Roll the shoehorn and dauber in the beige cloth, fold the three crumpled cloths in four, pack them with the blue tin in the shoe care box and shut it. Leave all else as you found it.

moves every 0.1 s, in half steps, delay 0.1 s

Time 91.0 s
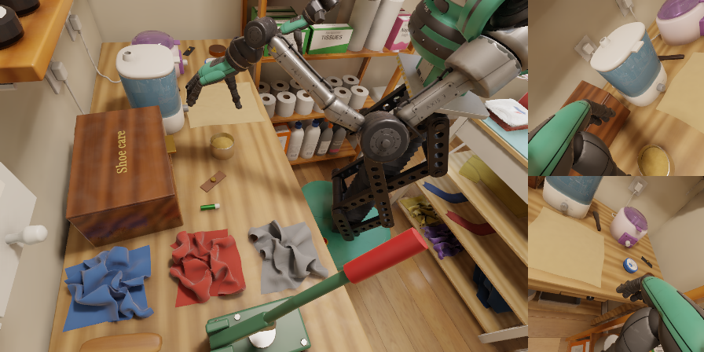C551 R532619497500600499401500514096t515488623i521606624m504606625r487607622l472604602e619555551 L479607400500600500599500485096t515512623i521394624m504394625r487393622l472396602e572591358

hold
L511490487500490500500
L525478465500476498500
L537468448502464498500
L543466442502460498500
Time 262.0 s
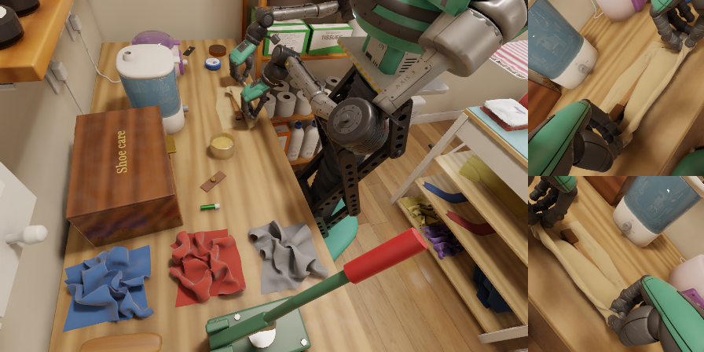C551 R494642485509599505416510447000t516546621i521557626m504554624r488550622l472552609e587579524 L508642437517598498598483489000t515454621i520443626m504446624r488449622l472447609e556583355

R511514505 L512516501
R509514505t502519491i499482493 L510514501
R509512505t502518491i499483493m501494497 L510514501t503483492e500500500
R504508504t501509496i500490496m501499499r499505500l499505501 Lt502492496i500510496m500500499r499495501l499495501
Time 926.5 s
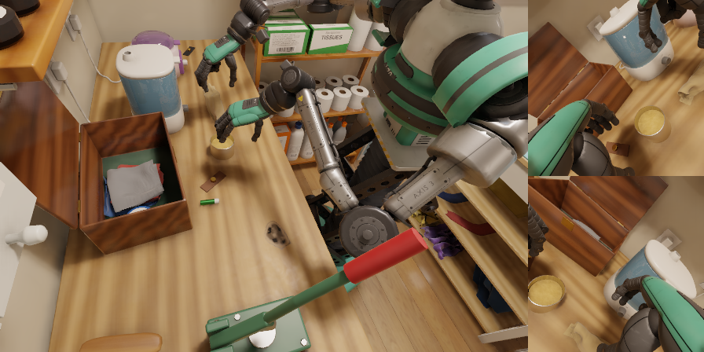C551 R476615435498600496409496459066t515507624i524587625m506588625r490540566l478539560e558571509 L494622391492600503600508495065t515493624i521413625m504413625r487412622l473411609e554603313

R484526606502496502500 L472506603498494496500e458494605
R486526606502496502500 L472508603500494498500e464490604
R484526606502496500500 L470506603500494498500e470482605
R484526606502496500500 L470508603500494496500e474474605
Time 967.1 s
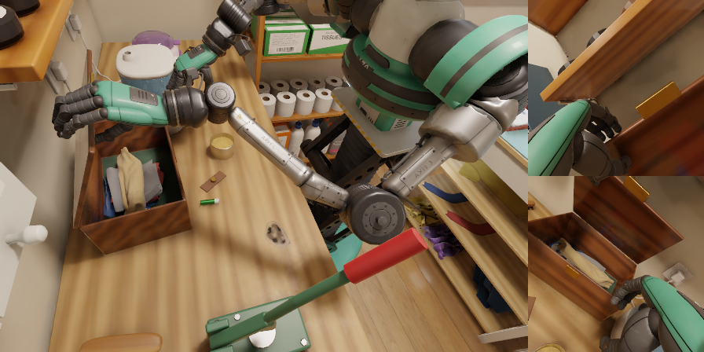C551 R464607399493600493410491457048t515516624i523578625m507578625r490540566l479539560e508574495 L434578335423559475556581519036t515479624i521428625m504428625r487427622l473425609e557598315

L520506522500506502500
L525508532498508502500
L525508532498508502500
L523510534498510502500
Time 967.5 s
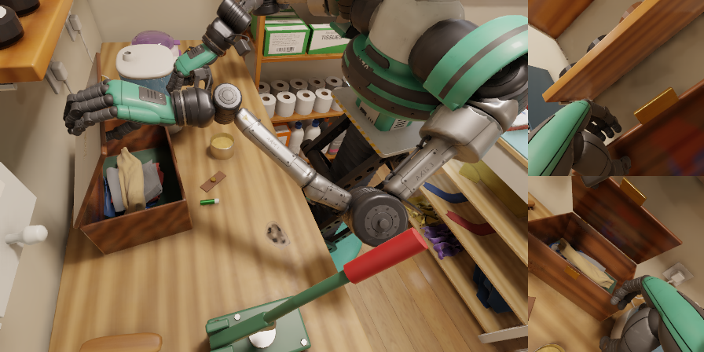C551 R464606399493600493410491457048t515516624i523578625m507578625r490540566l479539560e508574495 L438580340421558477555582516036t515479624i521428625m504428625r487427622l473425609e560600314

L522514536500510502500
L520516540500512502500
L518516540500512502500t500499500
L518518540498514504500
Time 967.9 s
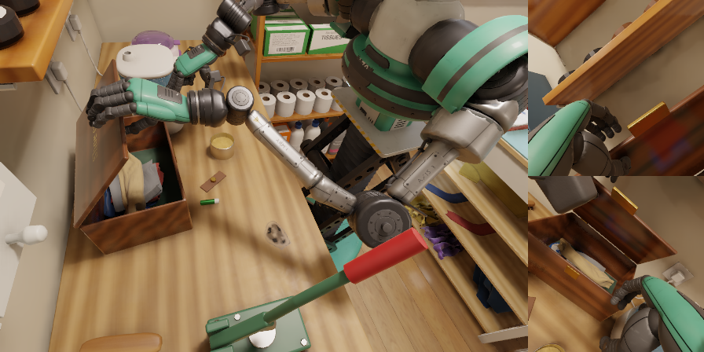C551 R464606399493600493410491457048t515516624i523578625m507578625r490540566l479539560e508574495 L442582347419556483555583512036t515479624i521428625m504428625r487427622l473425609e564603314

L516520543499514506500e514512501
L516522543501512506500
L514522543500512504500
L516524539500512504500
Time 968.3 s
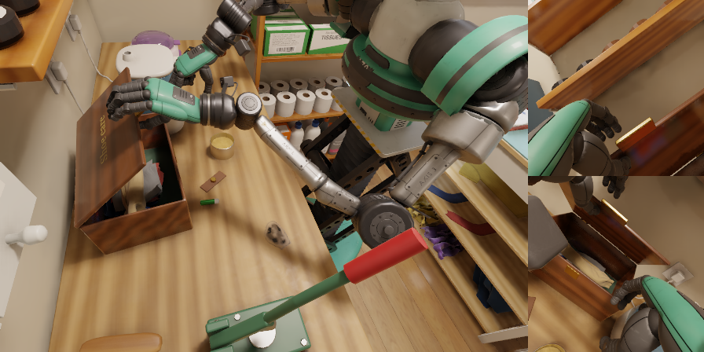C551 R464606399493600493410491457048t515516624i523578625m507578625r490540566l479539560e508575495 L445586356416553490553585507036t515479624i521428625m504428625r487427622l473425609e567606315

L519524534498512504500t500498500
L521526532498510504500
L521526528501510506500
L520530522
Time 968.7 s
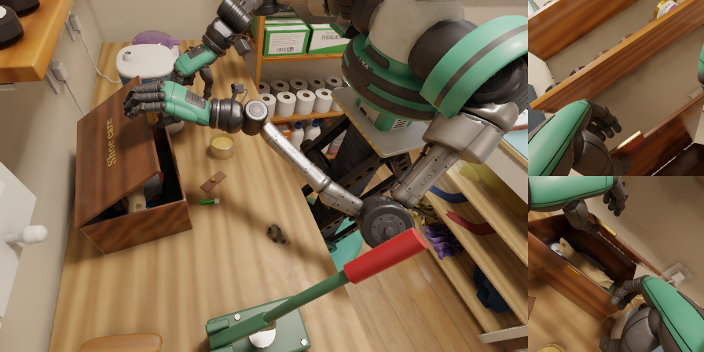C551 R464606399493600493410491457048t515516624i523578625m507578625r490540566l479539560e508575495 L449591363414551496551586502035t515479624i521428625m504428625r487427622l473425609e571610317

L522532516500504504500t501499500
L521530514e524514502
L521530510500504502500
L513518505
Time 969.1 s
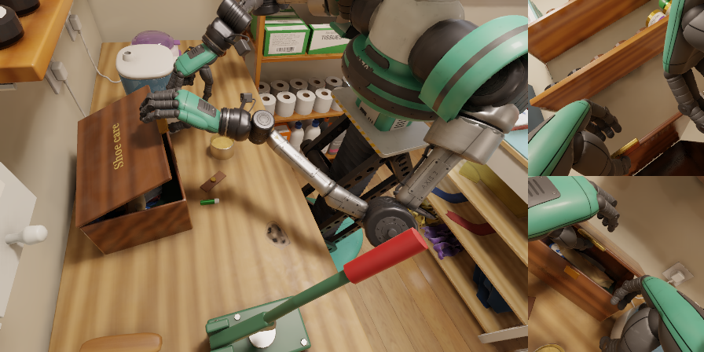C551 R464606399493600493410491457048t515516624i523578625m507578625r490540566l479539560e508575495 L453597367413549499549587501036t515479625i521428625m504428625r487427622l473425609e576613318

L506508501
hold
hold
hold
L506518501
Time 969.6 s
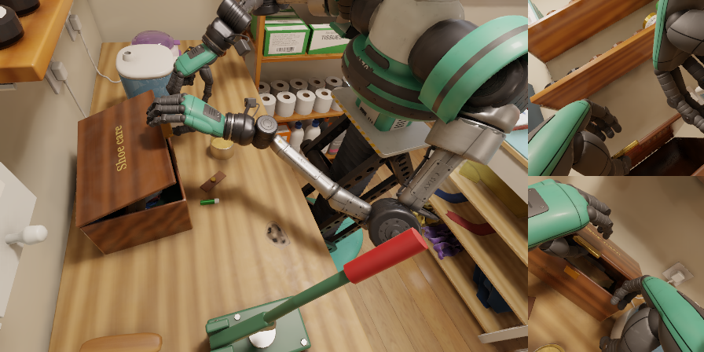C551 R464606399493600493410491457048t515516624i523578625m507578625r490540566l479539560e508575495 L454599367413548500548587500036t515479625i521428625m504428625r487427622l473425609e577614318

L510538503
L513550505500498498500
L509544505500496496500t499499499
L507540505499494494500
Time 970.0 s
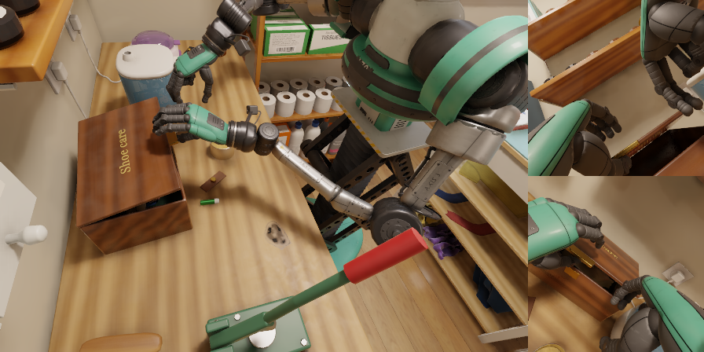C551 R464606399493600493410491457048t515516624i523578625m507578625r490540566l479539560e508575495 L456608368413550499550587501035t516479624i521428625m504428625r487427622l473425609e580617321

L506534503499494492500
L506530503501494490500t500499500
L506524503501494488500
L504518504501494488500e494498499
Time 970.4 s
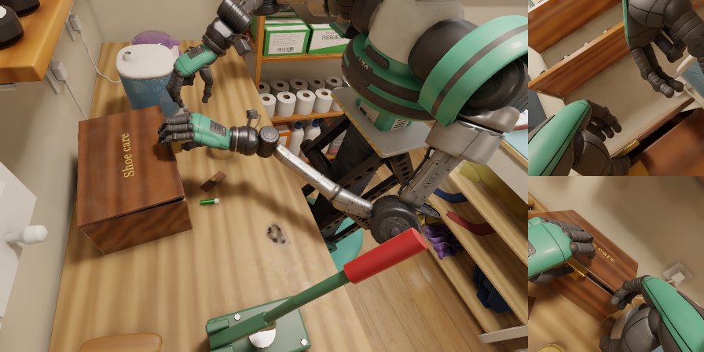C551 R464606399493600493410491457048t515516624i523578625m507578625r490540566l479539560e508575495 L457614368417555496555583503035t515478624i521428625m504428625r487427622l473425609e581618323

L502512502501494486500t500501500
L502510502501494486500
L502508504501494486500
L502504502501496490500
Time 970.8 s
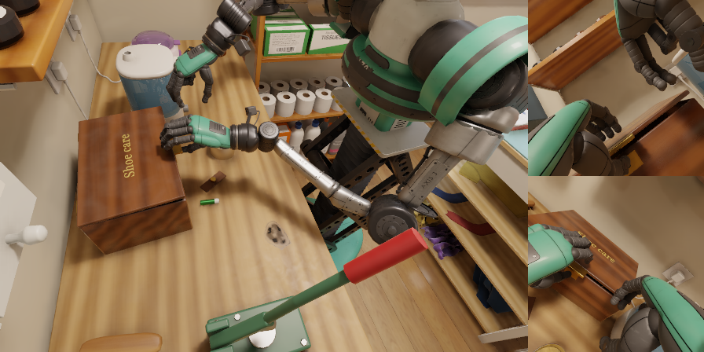C551 R464606399493600493410491457048t515516624i523578625m507578625r490540566l479539560e508575495 L458617369422563492562578506036t515479624i521428625m504428625r487427622l473425609e579618323

L502500502
hold
L500500500
hold
L498498500500494498500
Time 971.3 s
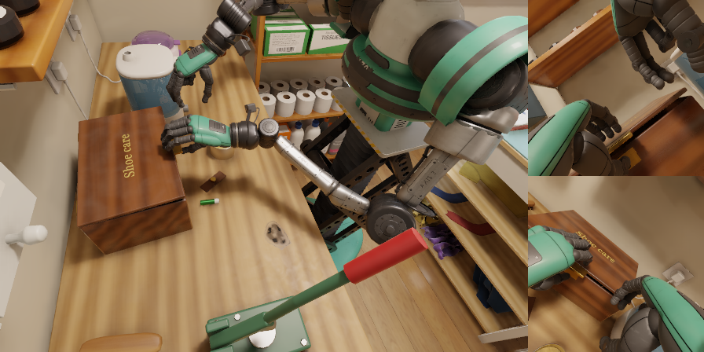C551 R464606399493600493410491457048t515516624i523578625m507578625r490540566l479539560e508575495 L458617369424564492564577507036t515479624i521428625m504428625r487427622l473425609e579617323

L498498500501486494500
L498496500501480492500
L498496500501478492500
L498498500501482492500
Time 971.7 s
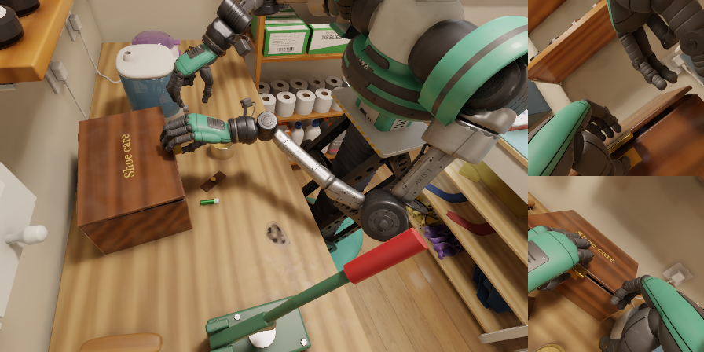C551 R464606399493600493410491457048t515516624i523578625m507578625r490540566l479539560e508575495 L458617369428568484566574515036t515479624i521428625m504428625r487427622l473425609e576619329

L498504498
L500508498500496498500
L500510498
L502508502
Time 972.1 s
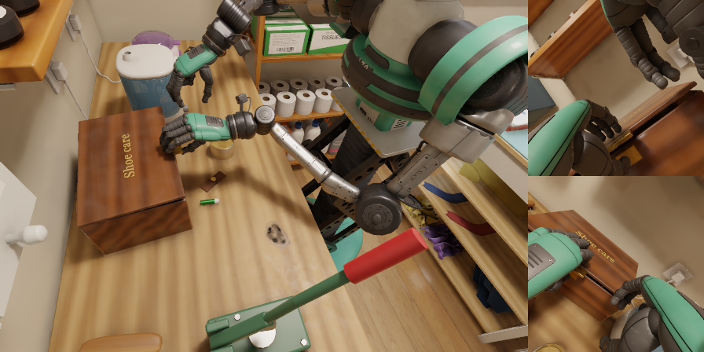C551 R464606399493600493410491457048t515516624i523578625m507578625r490540566l479539560e508575495 L458618368431569481567572518036t515479624i521428625m504428625r487427622l473425609e576619331

L500508500
L500508500
L500508500
L500510500
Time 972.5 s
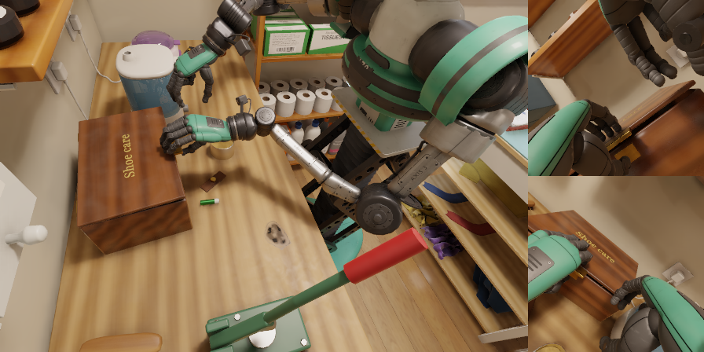C551 R464606399493600493410491457048t515516624i523578625m507578625r490540566l479539560e508575495 L458619368430569481566572518037t515479624i521427625m504426625r487427622l473425609e576619331

L498512500
Lm500503500
Li500502500
Lm501504500
Li500503501
Lm501505500
hold
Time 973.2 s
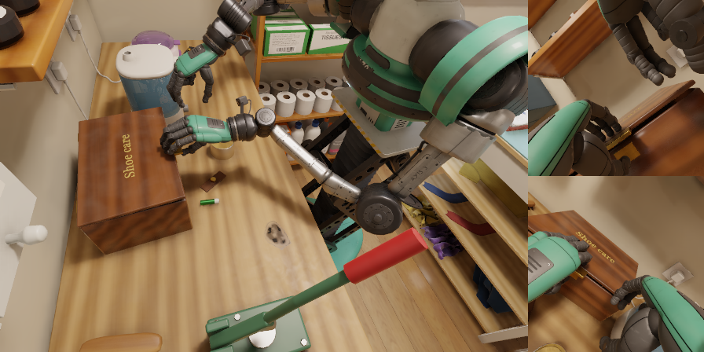C551 R465606399493600493410491457048t515516624i523578625m507578625r490540566l479539560e508575495 L458619368430569481566573518037t515479624i521427626m504426626r487427622l473425609e576619331

Lm500506500
Li500503499m500506499
L498514500
L498518498
L498520500m500506498
L498522498
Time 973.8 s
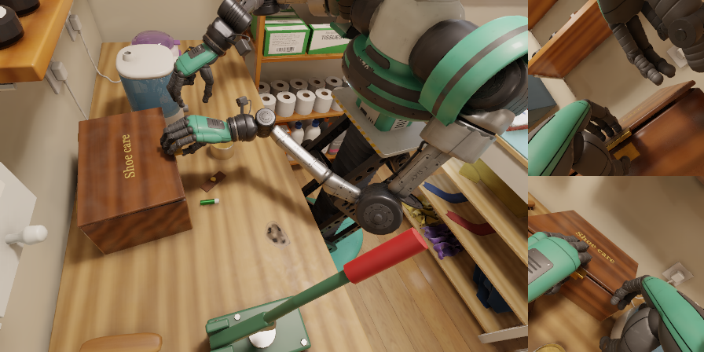C551 R465606399493600493410491457048t515516624i523578625m507578625r490540566l479539560e508575495 L458619368429568480566573518037t515479624i521427626m504426626r487427622l473425609e576619331

L498522498m500507498
L498524498
Lm500508498
hold
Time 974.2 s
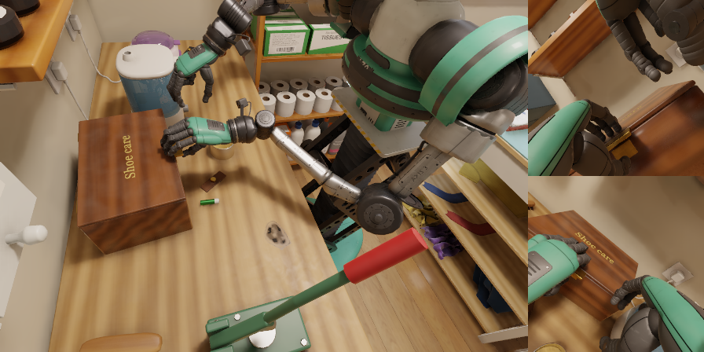C551 R465606399493600493410491457048t515516624i523578625m507578625r490540566l479539560e508575495 L458621368429568480566573518037t515479624i521427626m504426625r487427622l473425609e577620331

Li500503499m500509498
Lm500509498
Lm500510499
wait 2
L498518498m501510498
L498520498
L498524498m501511498
Li499503500m500511498
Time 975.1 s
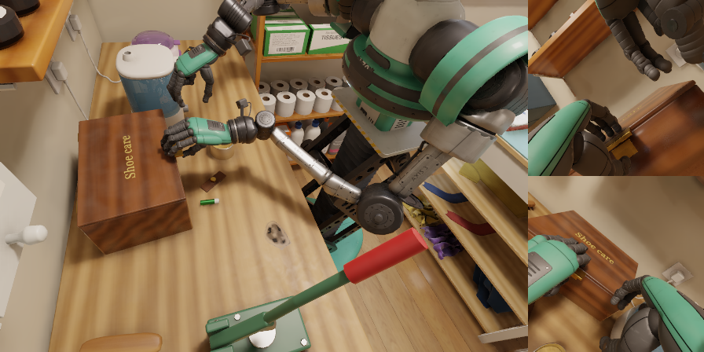C551 R465606399493600493410491457048t515516624i523578625m507578625r490540566l479539560e508575495 L458621368429568480565574518037t515479624i521428625m504426626r487427622l473425609e577620331

L498524500
Lm500512497
Li500504500m500513497
hold
Lm501514497
hold
Lm501515497
L498520498i500505499
L498514498m500515496
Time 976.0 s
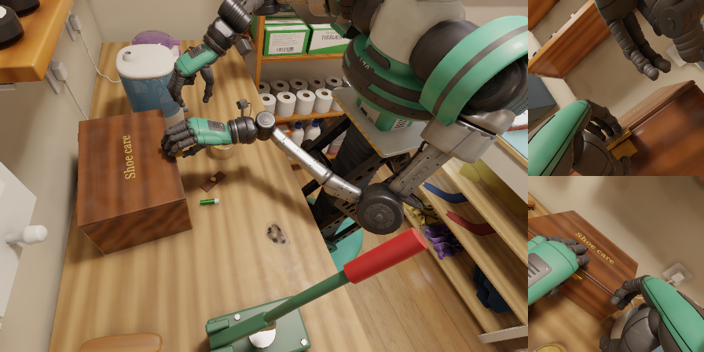C551 R465606399493600493410491457048t515516624i523578625m507578625r490540566l479539560e508575495 L458621368429567480565574518037t515479624i521427626m504425626r487427622l473425609e577620332

L496508498m500516495
L498502498
L500494500i501503500e495496494
L504488502e495494492
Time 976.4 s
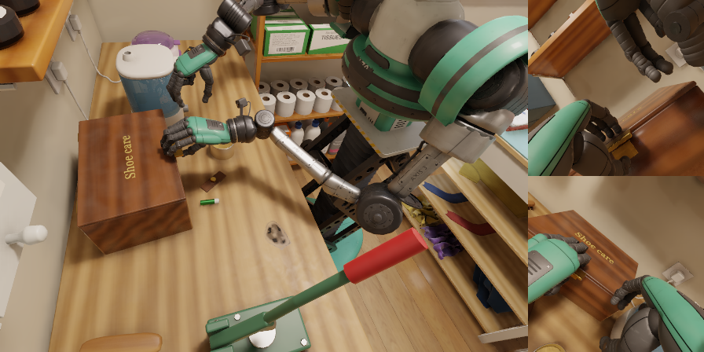C551 R464606399493600493410491457048t515516624i523578625m507578625r490540566l479539560e508575495 L458620368430568480566573518033t515479624i521430625m504430625r487427622l473425609e576619331

L504488502i500499500m501509497
L504492502i500497500m501504499
Lm500495502
Li500498500m500489503
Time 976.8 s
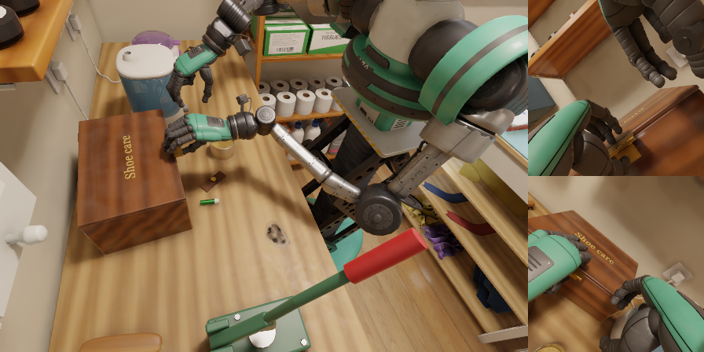C551 R464606399493600493410491457048t515516624i523578625m507578625r490540566l479539560e508574495 L458618369431569481567572518029t515479624i521430625m505440622r487427622l473425609e576619331

Li500499500m499489503
L500500498500500502500m500493502
L498500498499504508500
L498500498497508514500m500498500
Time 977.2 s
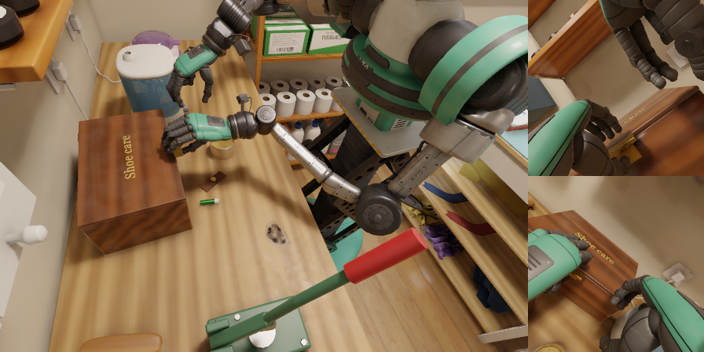C551 R464606399493600493410491457048t515516624i523578625m507578625r490540566l479539560e508574495 L458618368430569481566573518035t515479624i521428625m504429625r487427622l473425609e576619330

L498500498496510518500
L498498498496510518500
L498500500497508512500
L500500500
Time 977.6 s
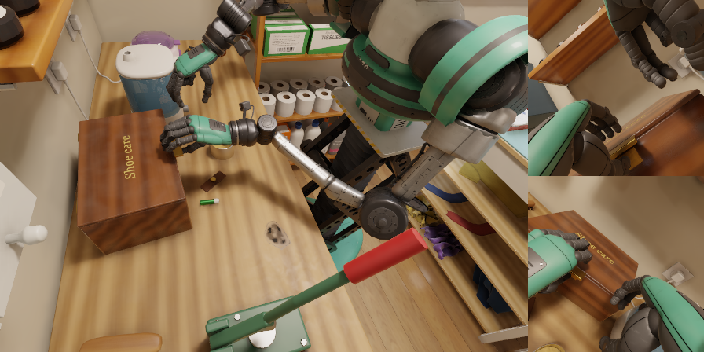C551 R464606399493600493410491457048t515516624i523578625m507578625r490540566l479539560e508574495 L457617368421559484558580512036t515479624i521428625m504427625r487427622l473425609e578619327

hold
hold
hold
L500496498
L500492498
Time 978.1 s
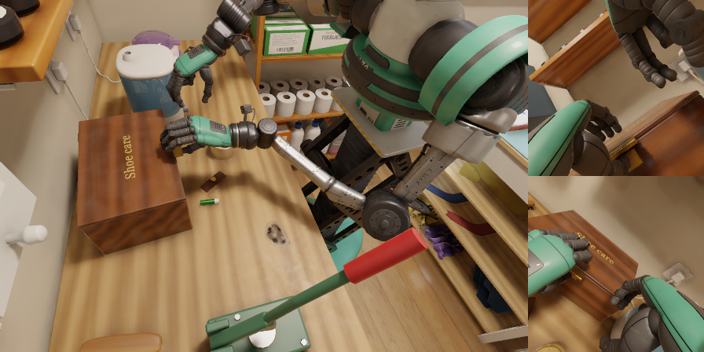C551 R464606399493600493410491457048t515516624i523578625m507578625r490540566l479539560e508574495 L457617368421559485558581511036t515479624i521428625m504427625r487427622l473425609e579619327

L500490500
L500492500
L500490500
L500490500
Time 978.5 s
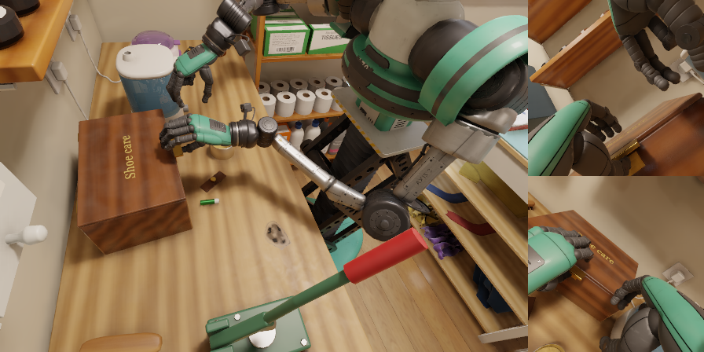C551 R464606399493600493410491457048t515516624i523578625m507578625r490540566l479539560e508574495 L457616368421559485558581511038t515481624i521428625m504427625r487427622l473425609e578619327

Lt500497500
hold
Lt500494500
L502496502
Lt501492500
hold
Lt501491499
L502500500t501491499
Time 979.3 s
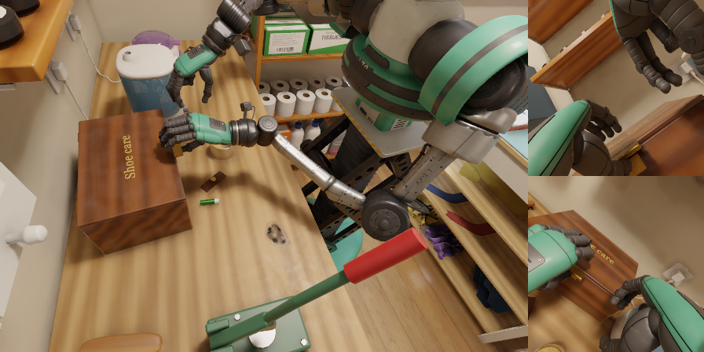C551 R464606399493600493410491457048t515516624i523578625m507578625r490540566l479539560e508574495 L457615368421559485558581511039t515482625i521428625m504427625r487427622l473425609e578619327

L502504502t501490498
L504508502
L504510502
R502498500t500494500i500505500m500505500 L508508503t501495499i500498500m500498500r500498500l500498500
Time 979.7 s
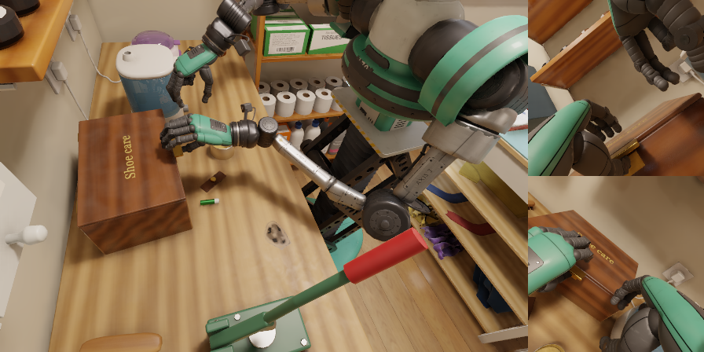C551 R464606399493600493410491457048t515516624i523578625m507578625r490540566l479539560e508574495 L458616368420559485557581511034t515477624i521428625m504427625r487427622l473425609e579619327

R506496501t500489500i500511500m500511500 L518504504t501498499
R512492503t500484500i500515500m500516500 L525500506t501500500
R515492505t500483500i500516500m500517500 L529498505t500502500
R515492505t500483499i500513500m500517500 L527498505t500505501
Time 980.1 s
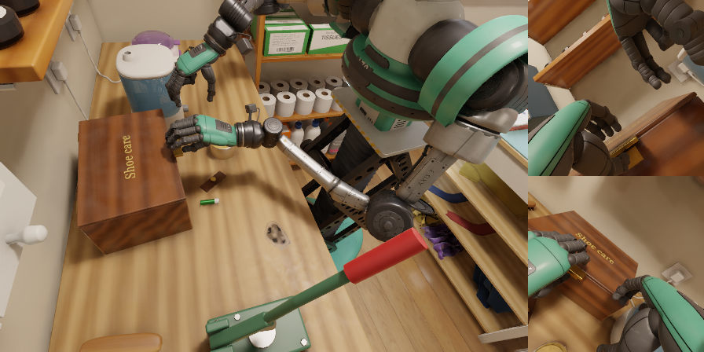C551 R466605399493600493410491457079t515500625i523594625m507594626r490540566l479539560e508574496 L462617369420559485558581511034t516475624i521426625m504425625r487425622l473423609e582620327

R512494503t500488499i500508500m500512500 L526498503t499505501
R508494503i500506499 L526494500500500498500t499509500i500495500m500496500r500495500l500495500e515500487
Ri500504499 L527488489501502494500t500513500i500489500m500490500r500490500l500490500e514494477
L528482479501502490500t500516500i500485500m500485500r500485500l500487499
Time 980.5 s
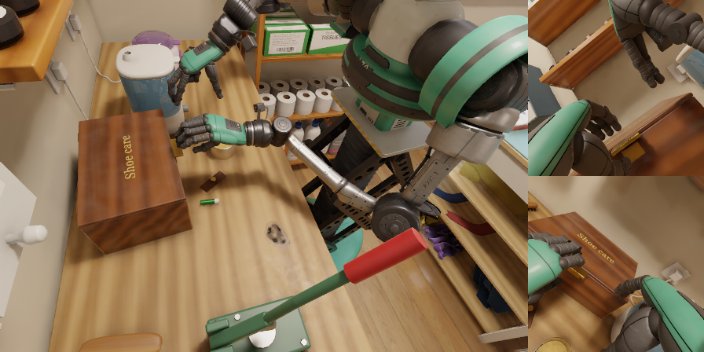C551 R468604400493600493410491457096t515488623i524605625m507606626r490540566l479539560e509574497 L467616369421560485559580511048t515485624i521421625m504421625r487421622l473418610e585620324

L530480475501504488500t500518500i500483500m500483500r500483500l500486497
L530480477501504488500t500518500i500483500m500483500r500485499l500487495
L528480477503504488500t500517499i500486500m500483500r500486500l500488494
L528480477503504488500l499491495
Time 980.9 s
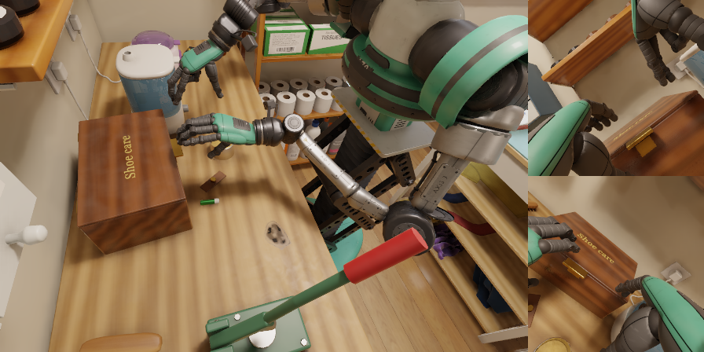C551 R468604400493600493410491457096t515488623i524606624m507606626r490540566l479539560e509574497 L473612364426567488566575511093t515508624i522399625m504399625r487401622l473401605e589618318

L528480477501504488500i500495499r500493500l499496498
L528480477501504488500r500496500
L528478477503504488500l500501501
L522484482501502490500l500499500
